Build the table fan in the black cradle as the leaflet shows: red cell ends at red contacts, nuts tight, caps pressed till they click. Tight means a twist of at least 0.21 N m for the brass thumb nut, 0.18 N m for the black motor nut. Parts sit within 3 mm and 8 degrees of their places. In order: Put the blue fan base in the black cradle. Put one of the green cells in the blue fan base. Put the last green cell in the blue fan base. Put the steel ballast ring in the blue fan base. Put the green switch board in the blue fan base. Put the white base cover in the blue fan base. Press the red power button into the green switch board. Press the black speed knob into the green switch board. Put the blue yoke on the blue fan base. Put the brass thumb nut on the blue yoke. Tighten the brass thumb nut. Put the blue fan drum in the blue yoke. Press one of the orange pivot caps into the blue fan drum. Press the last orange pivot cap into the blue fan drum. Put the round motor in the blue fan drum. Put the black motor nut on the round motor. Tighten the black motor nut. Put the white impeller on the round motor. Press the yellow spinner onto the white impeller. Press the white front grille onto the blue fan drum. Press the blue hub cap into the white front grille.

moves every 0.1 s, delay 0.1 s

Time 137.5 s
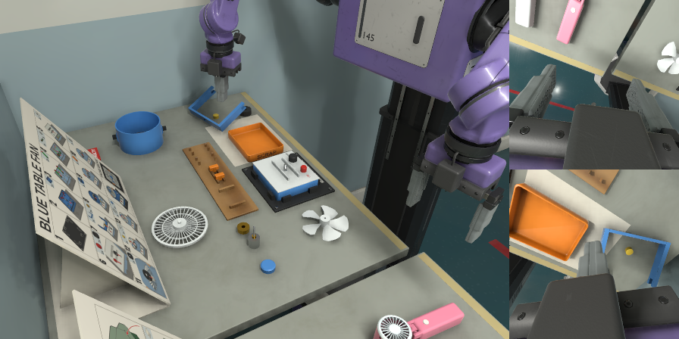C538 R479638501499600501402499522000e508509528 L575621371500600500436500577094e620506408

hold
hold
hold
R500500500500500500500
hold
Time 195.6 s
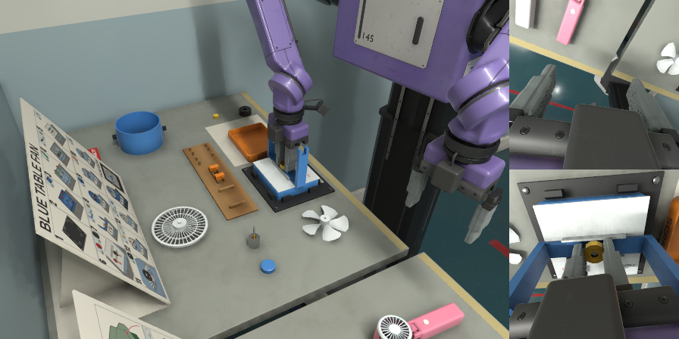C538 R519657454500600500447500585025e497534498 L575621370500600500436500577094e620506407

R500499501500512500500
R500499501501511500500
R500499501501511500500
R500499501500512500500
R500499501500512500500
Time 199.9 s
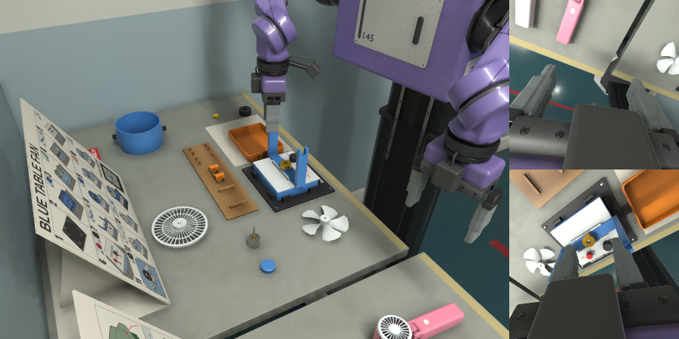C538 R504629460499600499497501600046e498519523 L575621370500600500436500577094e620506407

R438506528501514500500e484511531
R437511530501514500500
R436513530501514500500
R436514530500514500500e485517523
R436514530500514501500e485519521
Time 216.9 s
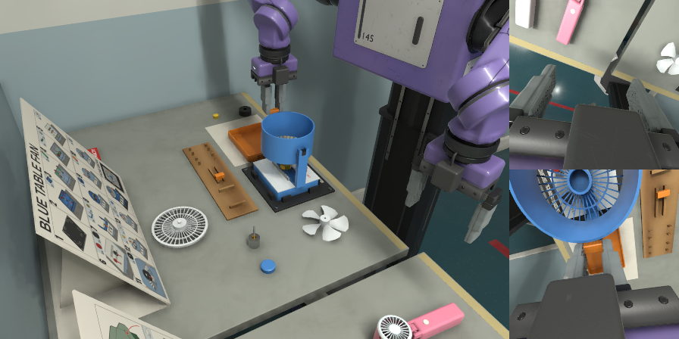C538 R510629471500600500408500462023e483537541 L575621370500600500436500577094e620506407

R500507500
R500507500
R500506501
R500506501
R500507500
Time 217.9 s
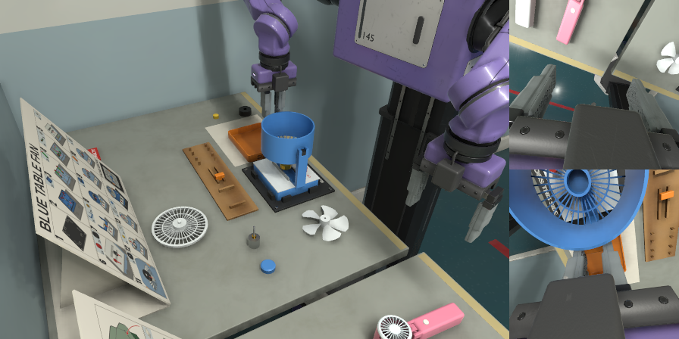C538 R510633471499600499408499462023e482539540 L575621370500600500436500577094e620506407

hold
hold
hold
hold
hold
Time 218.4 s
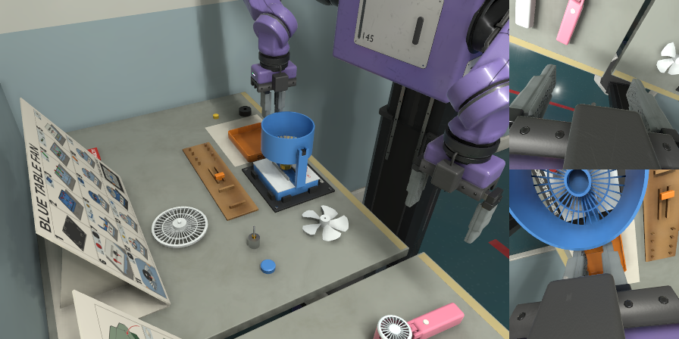C538 R510633471500600500408500462023e482539540 L575621370500600500436500577094e620506407

R500500500500500500510
hold
hold
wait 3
R501478500500500500505
R498460499
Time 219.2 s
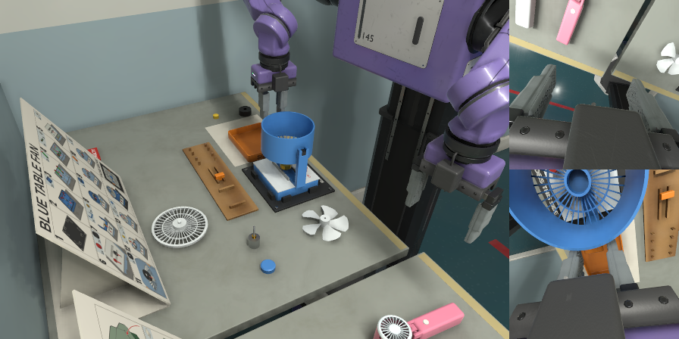C538 R510633471500600500408500462033e482538540 L575621370500600500436500577094e620506407

R485462490e506489510
R469480482501499499500e499501499
R458500475501498499500e493510487
R454514473e492514481
R459527475500498500500e490519479
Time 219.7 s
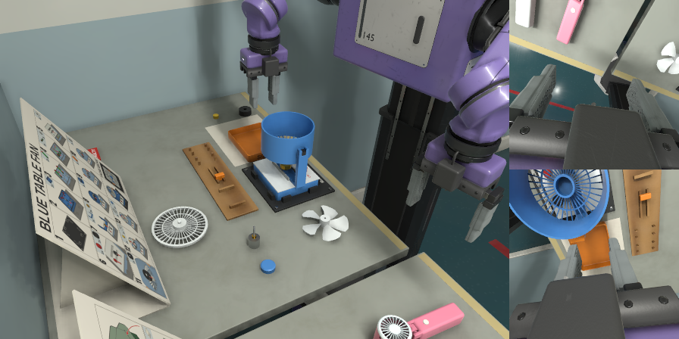C538 R500623465501600500408501461038e482537540 L575621370500600500436500577094e620506407

R465537479
R470545482499498501500
R473550484
R474553485e491532477
R475552485500499501500
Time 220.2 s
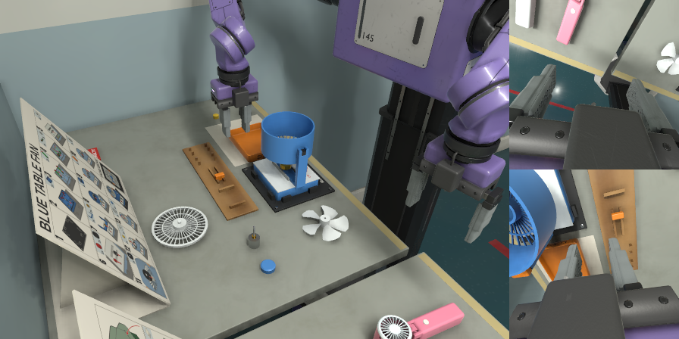C538 R486640456501600501409501458038e479548529 L575621370500600500436500577094e620506407

R479544488
R484533491499499501500
R491520495
hold
hold
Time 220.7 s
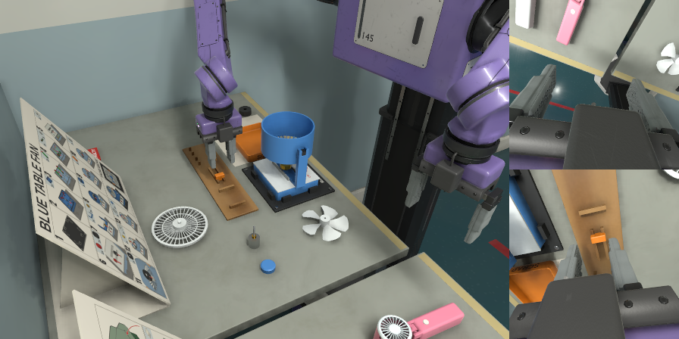C538 R479655452500600501409501458038e477556523 L575621370500600500436500577094e620506407

hold
R500500500500500500500
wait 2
R500510499500498500500
R499521499500497500500
R499528500
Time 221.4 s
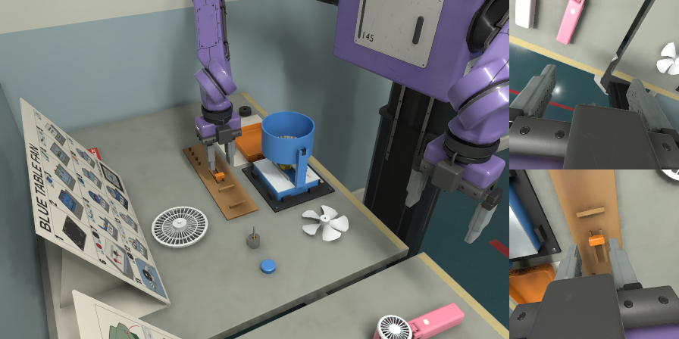C538 R479657452500600500410500456038e477558522 L575621370500600500436500577094e620506407

R499527500e499517493
R499518500e499513497
hold
R500502500
hold
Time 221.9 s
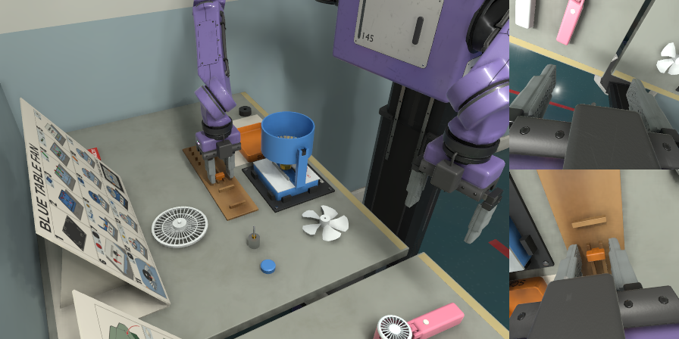C538 R479665451500600500411500455038e477562520 L575621370500600500436500577094e620506407

hold
hold
R500500500500500500462
hold
hold
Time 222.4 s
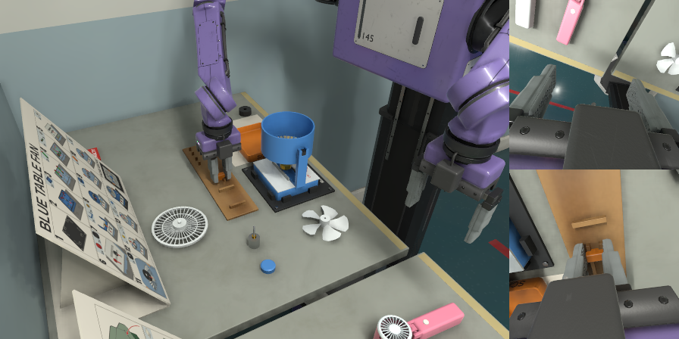C538 R479665451500600500411500455023e477562520 L575621370500600500436500577094e620506407

hold
R501492500
R501478500
R505463499
R513451496e503472510
R521445494e505470507
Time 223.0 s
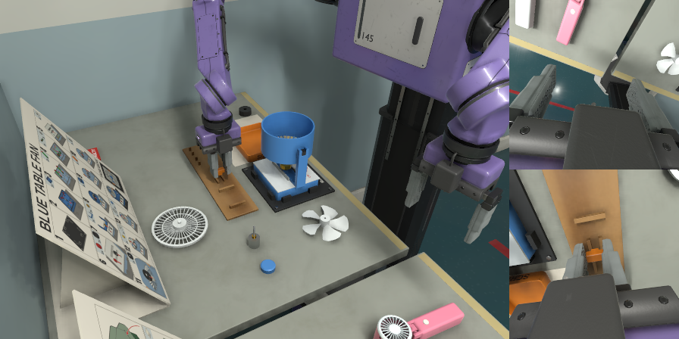C538 R479657451500600500411500455023e477556523 L574621370500600500436500577094e620506407

R527442492500500500500e507468505
R529442492e509467503
R530441491e511467501
R533445490e513469497
R537451489e514471492
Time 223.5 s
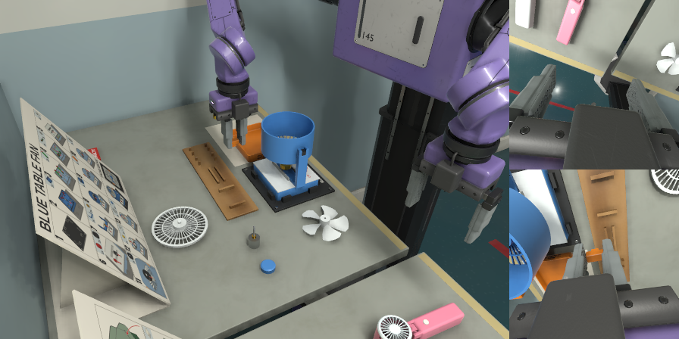C538 R490633448500600499411499455023e481542524 L575621370500600500436500577094e620506407

R545463487e515475485
R552475484e516479477
R558486482e518483470
R561492481e519486466
R557501483e519491466
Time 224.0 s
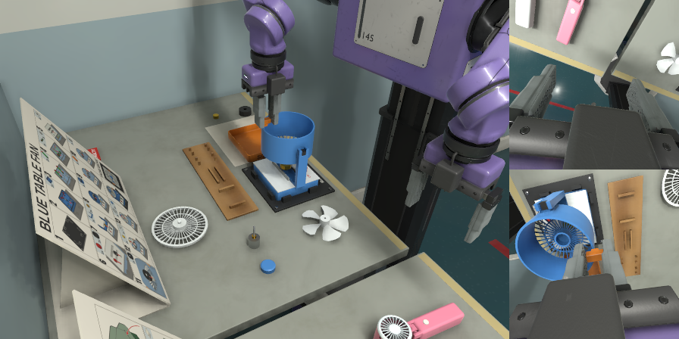C538 R511620442499600500411500455023e489533515 L575621370500600500436500577094e620506407

R547511486e515498468
R533518490
R519522494
R508519498
hold
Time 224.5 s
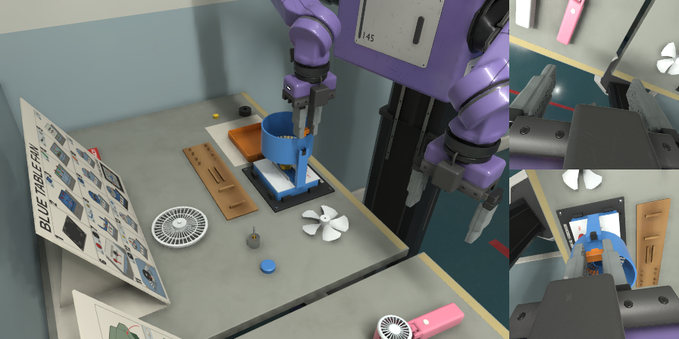C538 R527625437500600500411500455023e493534504 L575621370500600500436500577094e620506407

hold
hold
R500500500
hold
hold
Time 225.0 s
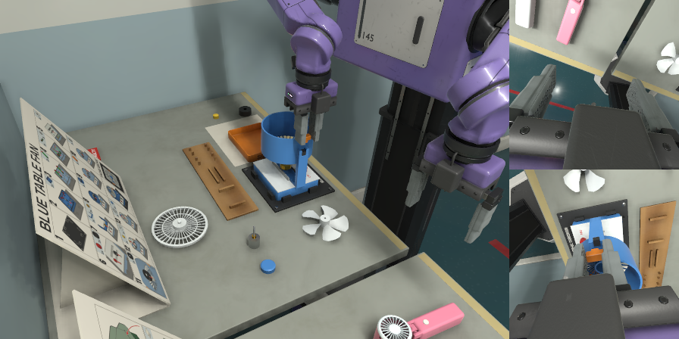C538 R528627437500600500411500455023e493534504 L575621370500600500436500577094e620506407

R499500499
R499501499
R499503499
R499505500
R500506500
R500507500
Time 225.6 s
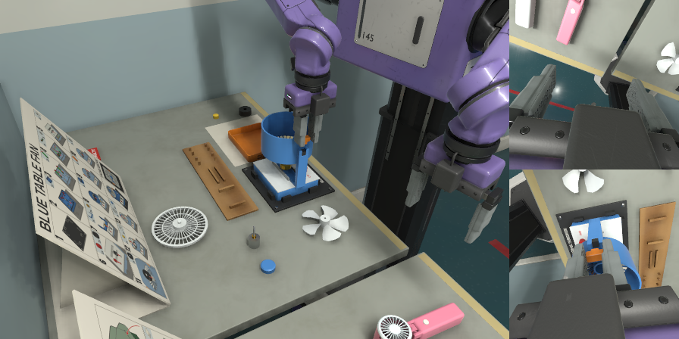C538 R527628437500600500411500455023e493535503 L575621370500600500436500577094e620506407

R500507500
R500507500
R500507500
R500507500
R500507500
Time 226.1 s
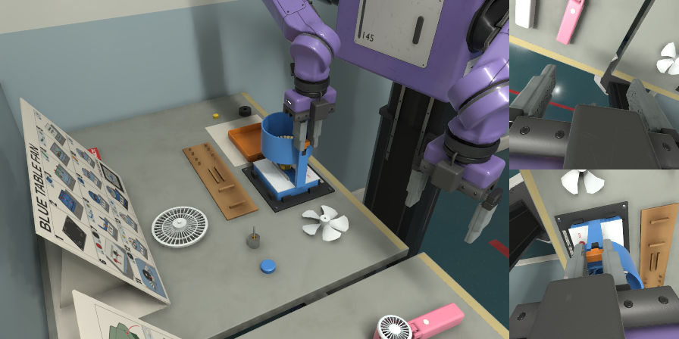C538 R527632437500600500411500455023e493536502 L575621370500600500436500577094e620506407

R500506500
R500506500e498506498
R500508500
R500508500
R499500499
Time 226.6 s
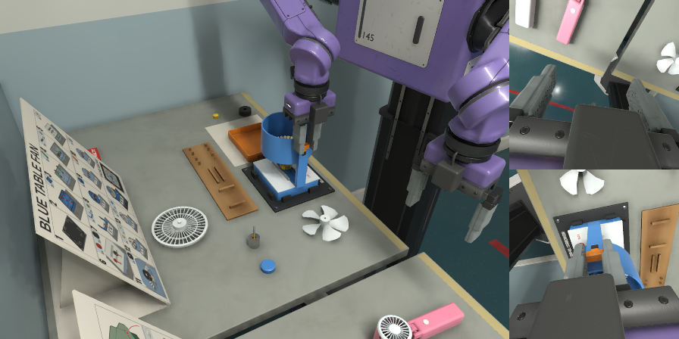C538 R527633437500600500411500455023e493537501 L575621370500600500436500577094e620506407

R500500500
hold
hold
hold
hold
R500500500500500500510
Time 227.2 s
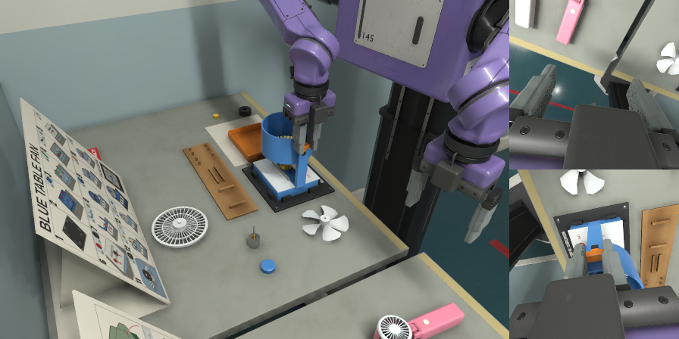C538 R527633437500600500411500455023e493537501 L575621370500600500436500577094e620506407

hold
hold
hold
R500478501500501500507
R498461498
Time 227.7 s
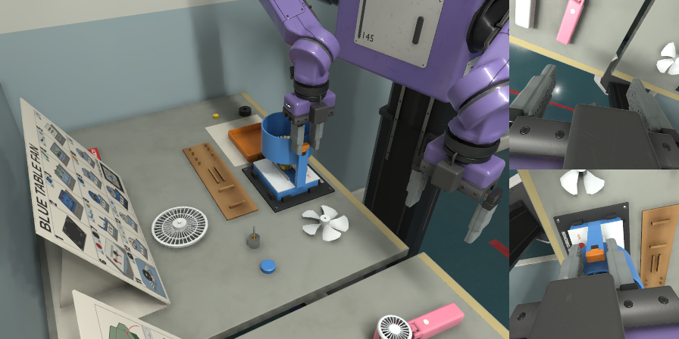C538 R527631437500600500411500455040e493536502 L575621370500600500436500577094e620506407

R488468484e503492503
R476492469e500511488
R467517457e499528475
R463531453500499500500e501536469
R462538453e503542467
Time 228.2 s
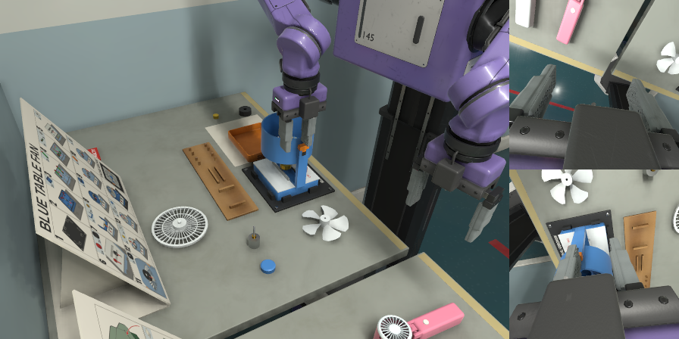C538 R518628424500600500410501456040e494540497 L575621370500600500436500577094e620506407

R463541454e506545467
R464542455e511548465
R466541457e515550466
R470536462e518545471
R476529470e518537477
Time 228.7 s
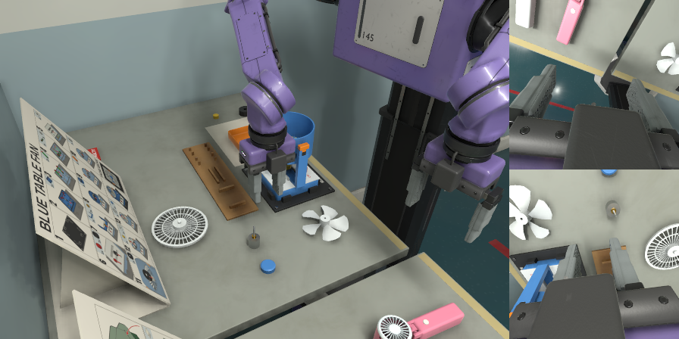C538 R503645405501600501411501455040e499560483 L575621370500600500436500577094e620506407

R485518482e512525485
hold
hold
hold
hold
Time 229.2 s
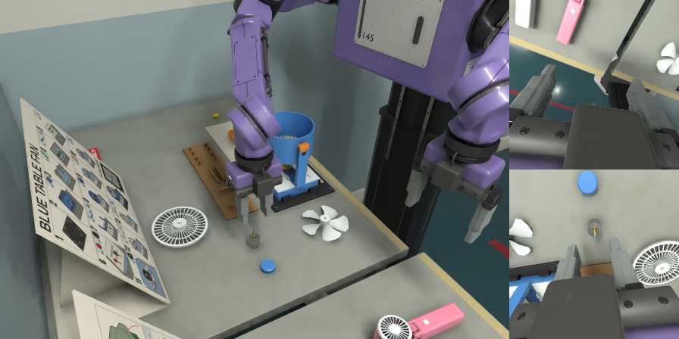C538 R500649401500600500411500455040e502566480 L575621370500600500436500577094e620506407

hold
R500511499
R500521498
R500531498
R500534498
R500532499
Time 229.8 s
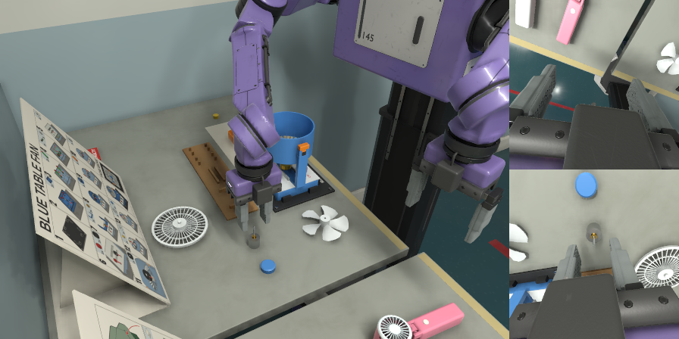C538 R499656400500600500411500455040e504572478 L575621370500600500436500577094e620506407

R500527500
R500517500
hold
hold
hold
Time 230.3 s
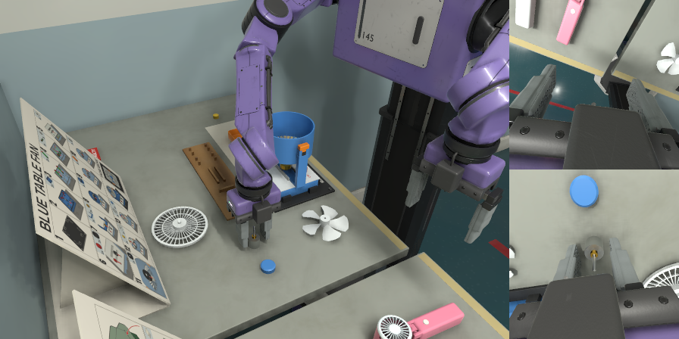C538 R499665400500600500411500455040e506577477 L575621370500600500436500577094e620506407

hold
R500500500500500500460
hold
hold
hold
R500492501
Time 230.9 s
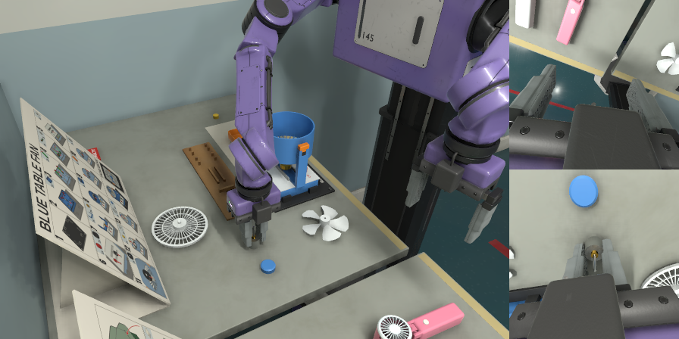C538 R499665400500600500411500455023e506577477 L575621370500600500436500577094e620506407

R500478501
R502463506500505500500e485472510 Le500500500
R506454516501515500500
R511451528501526500500
R514451538501534500500
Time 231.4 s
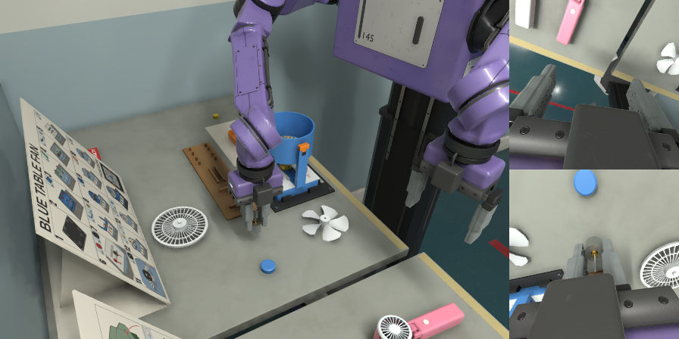C538 R501651404499600500405499468023e500564482 L575621370500600500436500577094e620506407

R516452544501539499500
R516453547501541499500e490439536
R517453547501542499500e496442537
R517453546501543499500
R518455547501543499500
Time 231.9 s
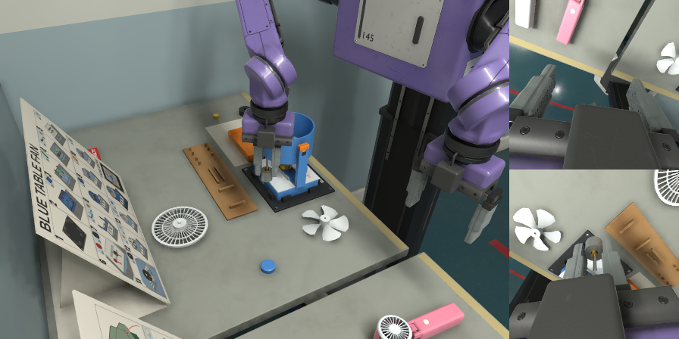C538 R507631423499600499403499526023e496538497 L575621370500600500436500577094e620506407

R518458548501544499500
R519466550501546499500e519451539
R519476553501549499500e522456538
R519489552501549500500e524463533
R517502548501545500500e524470524
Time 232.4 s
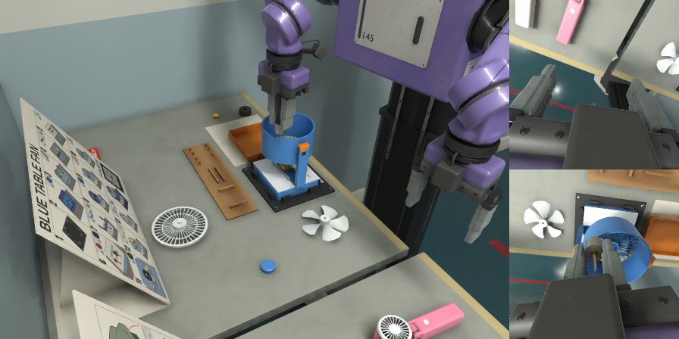C538 R515618444499600499441500580023e504517513 L575621370500600500436500577094e620506407

R513518537501535500500
R508534524501522499500
R504541512500511499500
R501538504
R501527502
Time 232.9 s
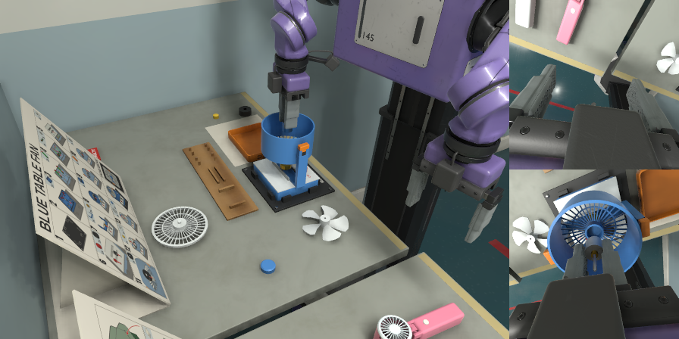C538 R518630454500600500470500595023e508514510 L575621370500600500436500577094e620506407

R501514501
hold
hold
hold
hold
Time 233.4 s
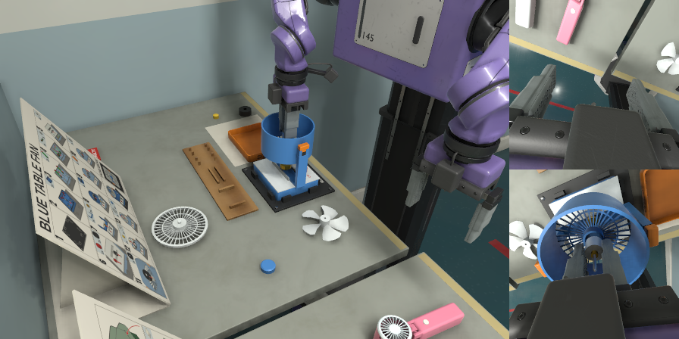C538 R519634454500600500470500595023e509515508 L575621370500600500436500577094e620506407

hold
R499501499
R499503499500501501500
R500505499
R500506499
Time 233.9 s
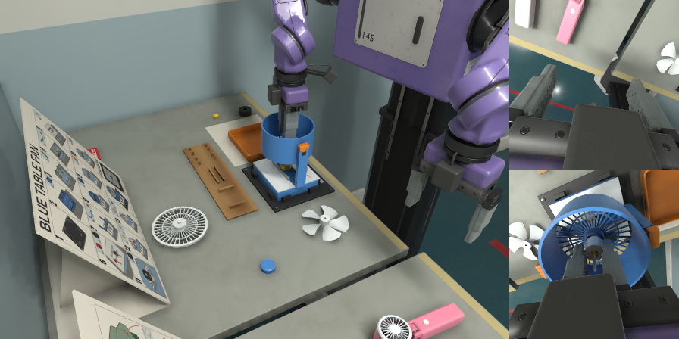C538 R518635454499600500471500596023e509515507 L575621370500600500436500577094e620506407

R500506500
R500506500e496505497
R500506501e496505497
R500507500e497505496
R500506500e499503496
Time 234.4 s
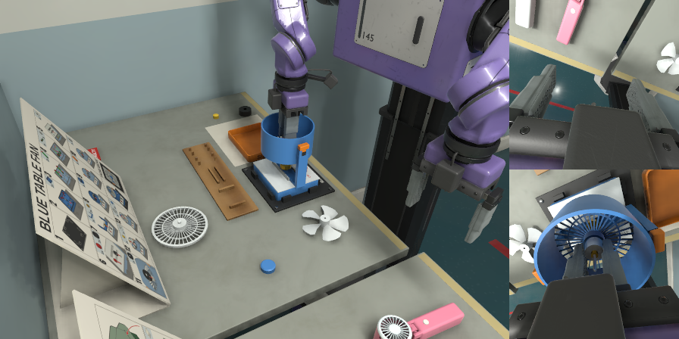C538 R518638454499600500471500596023e508517505 L575621370500600500436500577094e620506407

R500506500e500503495
R500506500
R500506500
hold
R500500500
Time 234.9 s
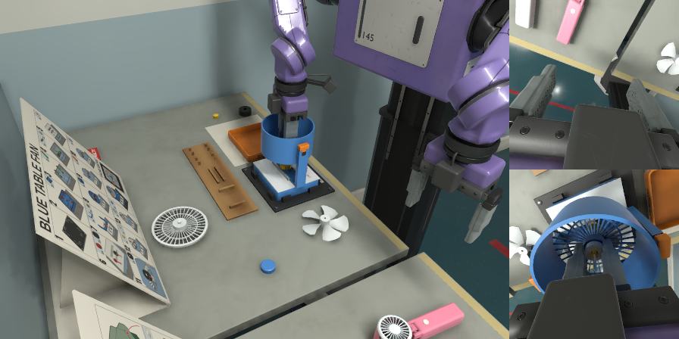C538 R518640454499600500471500596023e508518503 L575621370500600500436500577094e620506407

hold
hold
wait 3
R500500500500500500513
R500500500500500499500
hold
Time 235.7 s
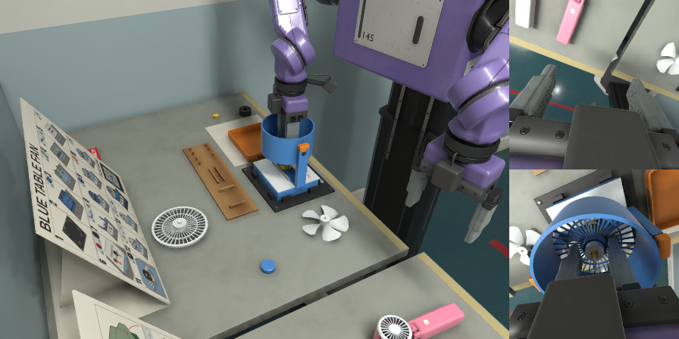C538 R518640454500600500471500596036e508518503 L575621370500600500436500577094e620506407

hold
hold
R500488500
R500476500
R500468500
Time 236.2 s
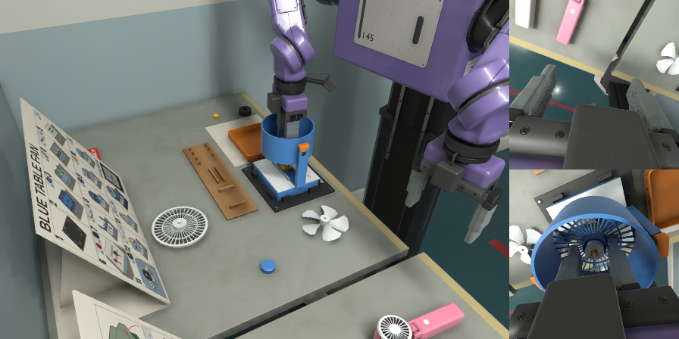C538 R518636453500600500471500596036e508517506 L575621370500600500436500577094e620506407

R500466501
R501466501e500489525
R500467500
R500477500
R500488500
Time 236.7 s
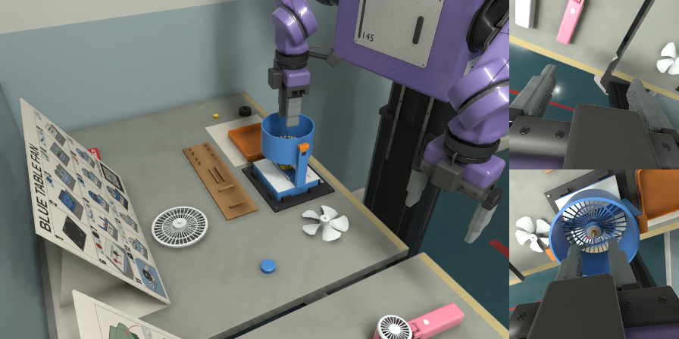C538 R518623454500600500471500596036e509512516 L575621370500600500436500577094e620506407

R500496500
hold
hold
hold
B496500500
B485500500
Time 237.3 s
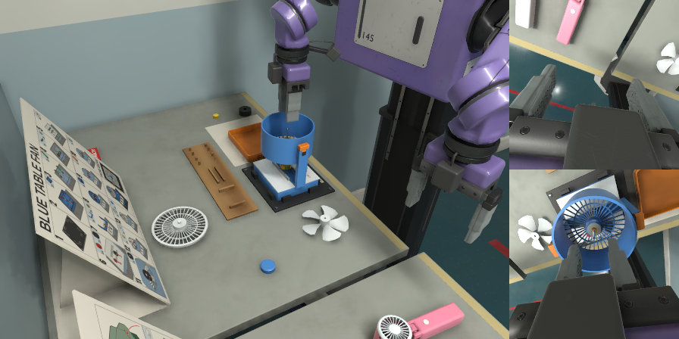C538 R518622454500600500471500596036e509512517 L575621370500600500436500577094e621506408

B470500500
B457500501
B448500501
B443500501
B445500501
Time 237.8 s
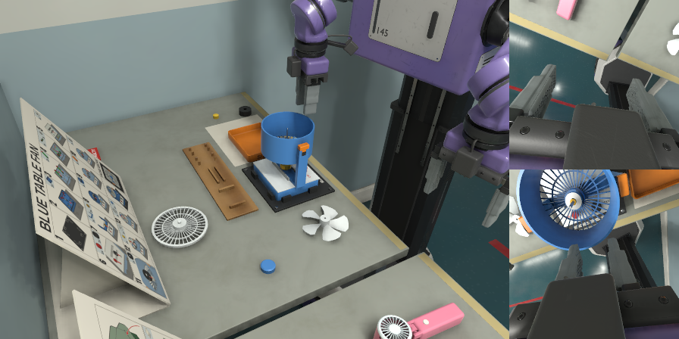C538 R534622467500600500471500596036e527512531 L591621384500600500436500577094e638506422

B452500501
B463500500
B477500500
hold
hold
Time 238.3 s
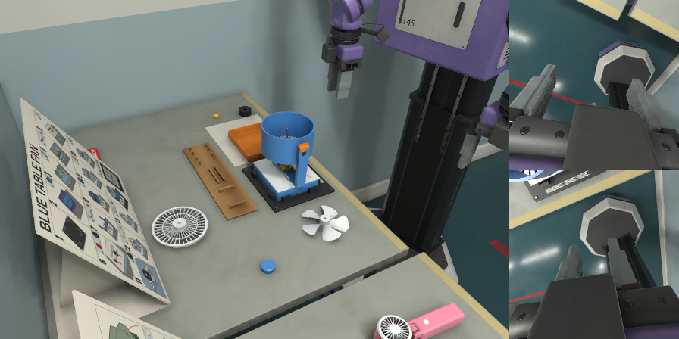C538 R551621480500600500471500596036e540512542 L607620397500600500436500577094e652506433

hold
hold
hold
hold
hold
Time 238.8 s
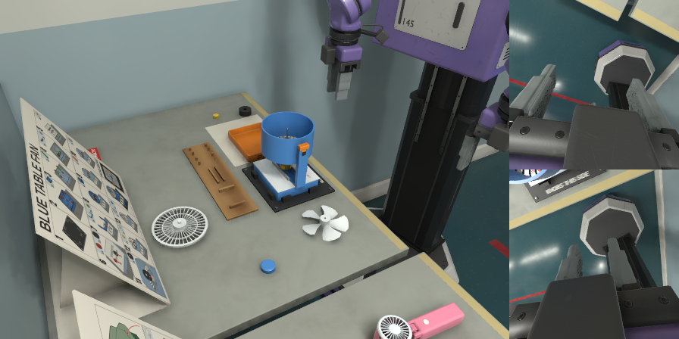C538 R550622479500600500471500596036e540512542 L606621396500600500436500577094e651506433

hold
R491505507500510500519
R483510518500521500500
R473517530500534500500
R465521537500543500500e504495509
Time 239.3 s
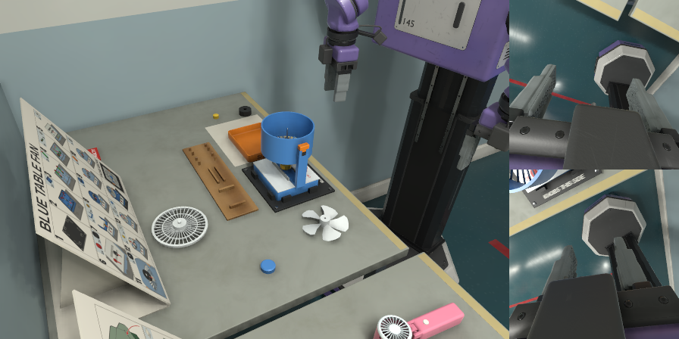C538 R546624482500600500485500599055e541510543 L606621396500600500436500577094e651506433

R460525541500548500500e502496507
R458526543500550500500e501498505
R458526544501551500500e500500501
R458525544501551501500e497502499
R459525544501552501500
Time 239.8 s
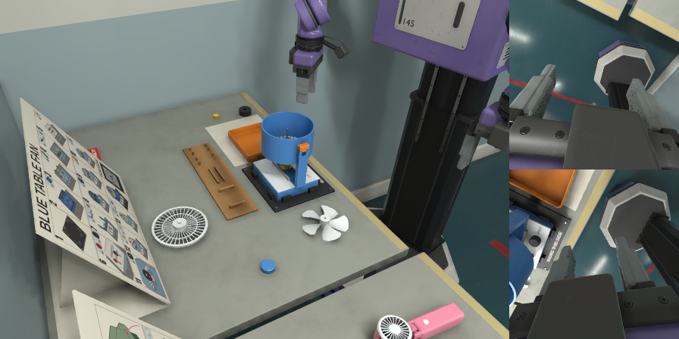C538 R529634500501600500553499585055e540510545 L606621396500600500436500577094e651506433

R459525544500551501500
R458526544500551501500
R457526544501551501500
R457526544501551501500
R458526544501551500500e475520506
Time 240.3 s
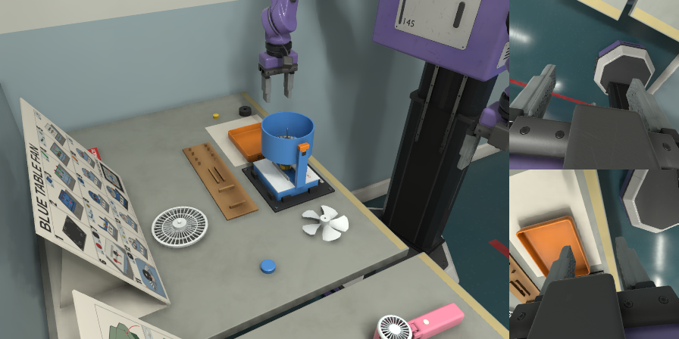C538 R511645518501600500597499525055e534515545 L606621396500600500436500577094e651506433

R458525543500551501500e474522510
R460525542500549501500e474523512
R466521536501542501500
R474516528501532500500
R484509516501520500500
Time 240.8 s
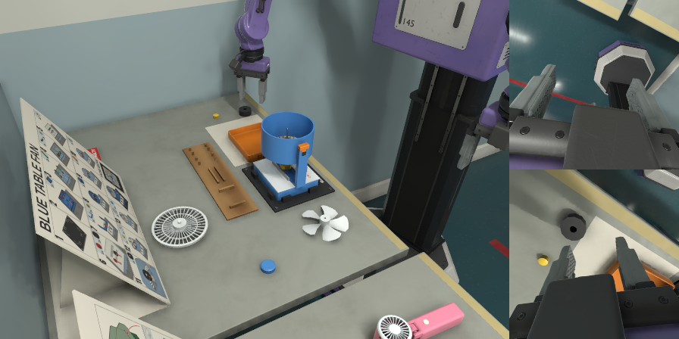C538 R495656535501600500590499456055e524524549 L606621396500600500436500577094e651506433

R493504508
R498501502500503501500
hold
hold
hold
